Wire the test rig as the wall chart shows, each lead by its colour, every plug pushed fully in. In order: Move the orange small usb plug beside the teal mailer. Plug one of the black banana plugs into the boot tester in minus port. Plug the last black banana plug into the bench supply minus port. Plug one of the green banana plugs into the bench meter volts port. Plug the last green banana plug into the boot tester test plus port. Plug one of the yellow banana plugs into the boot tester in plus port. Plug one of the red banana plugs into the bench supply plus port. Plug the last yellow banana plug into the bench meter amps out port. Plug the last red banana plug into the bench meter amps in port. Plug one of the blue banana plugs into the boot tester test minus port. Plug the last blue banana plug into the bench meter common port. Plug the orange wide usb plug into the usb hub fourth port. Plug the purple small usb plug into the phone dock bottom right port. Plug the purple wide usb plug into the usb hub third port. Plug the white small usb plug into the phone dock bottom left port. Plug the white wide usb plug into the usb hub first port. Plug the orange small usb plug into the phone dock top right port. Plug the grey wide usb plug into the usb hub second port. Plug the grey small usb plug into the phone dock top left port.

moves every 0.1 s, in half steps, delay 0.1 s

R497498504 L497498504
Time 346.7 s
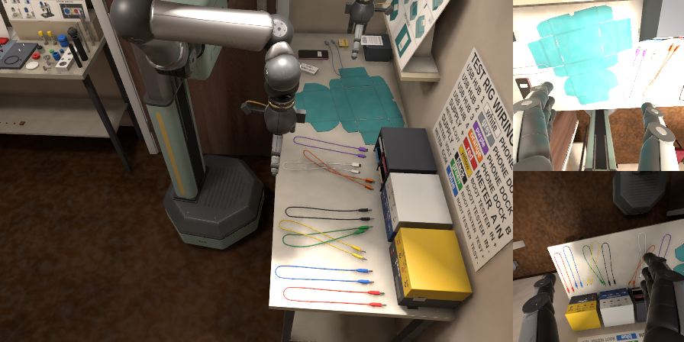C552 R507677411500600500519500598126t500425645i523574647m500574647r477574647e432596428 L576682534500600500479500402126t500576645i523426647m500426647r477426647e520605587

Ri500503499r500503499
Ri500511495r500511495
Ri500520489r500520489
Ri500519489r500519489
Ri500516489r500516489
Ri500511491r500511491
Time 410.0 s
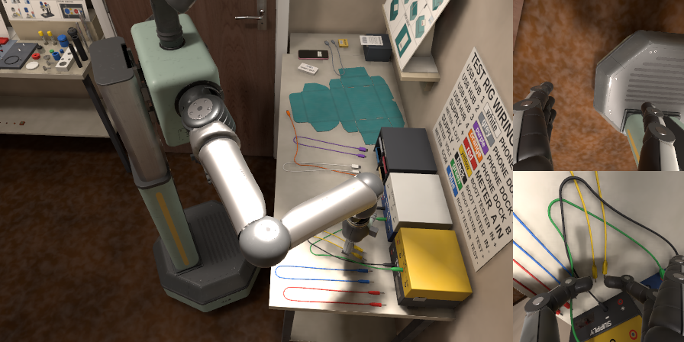C552 R563754380511599507553488584014t500483629i523601631m500515630r477603629e497663337 L425855533500600500536500407126t500576645i523426647m500426647r477426647e428724586

R497546499
R496536500
R498530501
R504522498
R506512494
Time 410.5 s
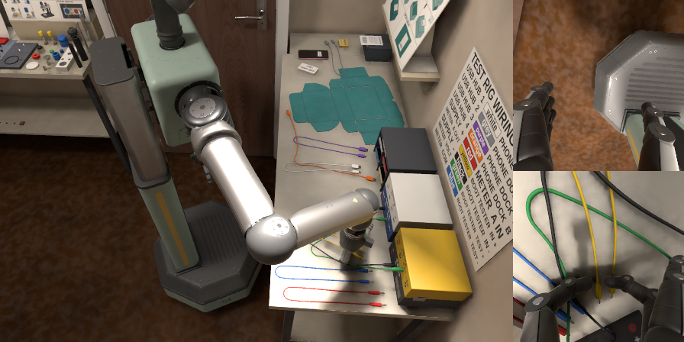C552 R563766380511599507553488584014t500483629i523601631m500515630r477603629e500664338 L425855533500600500536500407126t500576645i523426647m500426647r477426647e428724586

R503506496t500501500
Rt500500501
R500502500
Rt500500501i500502498m500498500
Rt500503501m500495500
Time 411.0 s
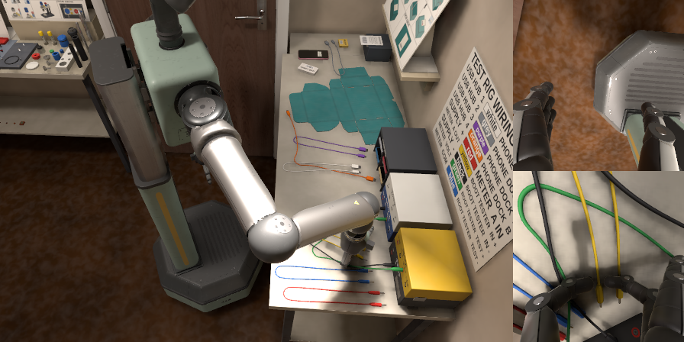C552 R564766379511599507553488584012t500484628i523601631m500515630r477603629e500664338 L425855533500600500536500407126t500576645i523426647m500426647r477426647e428724586

hold
Rt500503501m500495500
R500500500t500503501m500495500
Rm500495500
Rt500503501m500495500
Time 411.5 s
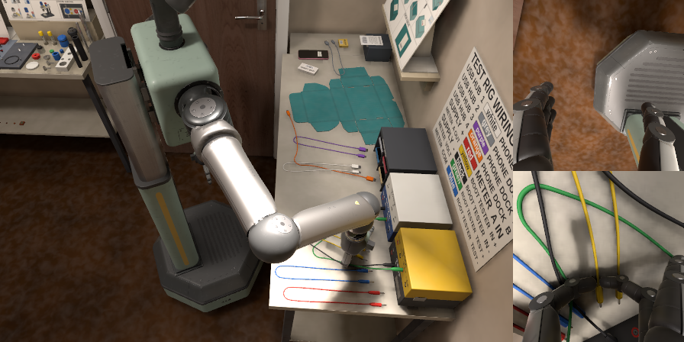C552 R564767379511599507553488584001t500489628i523600631m500507630r477603629e500664338 L425855533500600500536500407126t500576645i523426647m500426647r477426647e428724586

Rt500503501m500495500
Rt500504501m500495500
Rm500494499
Rt500501499i500502498m500496498
Rt500503497i500500499m500493495r500498502
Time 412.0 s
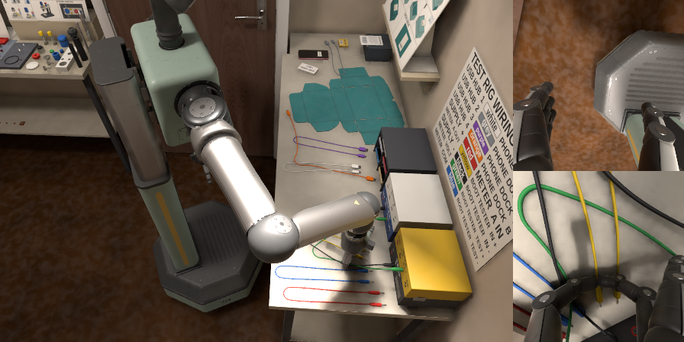C552 R564766379511599507553488584000t500490630i523600631m500506632r477603629e500664338 L425855533500600500536500407126t500576645i523426647m500426647r477426647e428724586

Rt500506496i500497503m500490493r500494505
Ri500494505m500490494r500492506
Ri500494505r500493505
Ri500494504r500494505
R500502500i500495503r500493504
